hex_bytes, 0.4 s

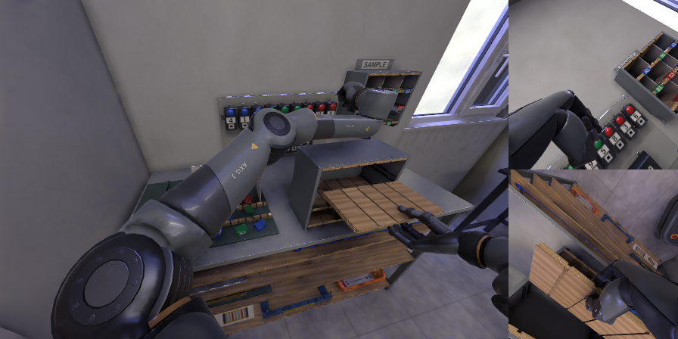R 401 350 326, -25 -8 97, -6 100 7, 7, tips 19 41 121, 25 64 125, 6 64 124, -14 64 122. L 351 148 700, -5 65 76, -9 75 -65, 0, tips 24 -43 81, 23 -47 124, 6 -44 75, -13 -40 67. Base. Head 44 33. Camera 549, 0 54 84, 100 0 0

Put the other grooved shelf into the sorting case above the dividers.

7EF8008577A580F756FFF800800800800800800800800800800800800800800800800800800FFF800800800800800800800800800800800800800800800800800
